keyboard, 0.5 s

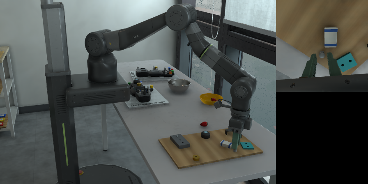R 374 593 1000, 0 100 0, 52 0 85, 24. Base. Camera 637, 0 35 94, 100 0 0

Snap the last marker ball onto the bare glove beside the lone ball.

> f14
